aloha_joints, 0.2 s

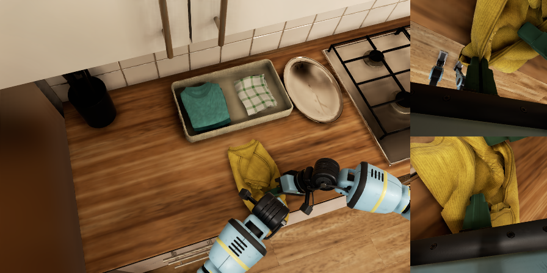R joints 125 14 -101 65 -58 52 51, 640 37 927, 11 60 -79, 14 78 61, 0. L joints 118 25 -79 86 -90 92 -102, 565 85 948, 4 -14 -99, 29 -95 15, 2. Torso joints 370. Base. Camera 448 320 1944, 40 -13 -91, -29 -96 1
[2.068, 0.430, -1.380, 1.501, -1.567, 1.609, -1.775, 0.02, 2.179, 0.246, -1.765, 1.140, -1.020, 0.901, 0.897, 0.00, 0.370, 0.000, 0.000, 0.000]

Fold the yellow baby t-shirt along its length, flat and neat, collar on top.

[2.066, 0.423, -1.387, 1.497, -1.575, 1.608, -1.760, 0.00, 2.177, 0.244, -1.766, 1.138, -1.020, 0.901, 0.896, 0.00, 0.370, 0.000, 0.000, 0.000]
